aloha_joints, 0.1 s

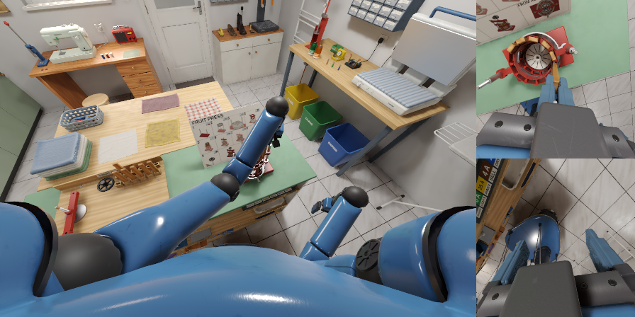R joints 40 -9 121 0 -112 -20, 300 -400 950, 0 0 -100, -34 -94 0, 94. L joints -37 45 76 -6 -112 28, 580 -130 1134, 17 -1 -98, -10 -99 0, 9. Torso joints 790. Base. Camera 101 1 1704, 56 1 -83, 1 -100 0
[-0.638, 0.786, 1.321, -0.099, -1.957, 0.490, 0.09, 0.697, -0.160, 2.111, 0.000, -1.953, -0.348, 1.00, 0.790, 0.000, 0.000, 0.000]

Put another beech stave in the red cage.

[-0.631, 0.770, 1.323, -0.086, -1.935, 0.492, 0.00, 0.696, -0.161, 2.112, -0.001, -1.954, -0.347, 1.00, 0.790, 0.000, 0.000, 0.000]
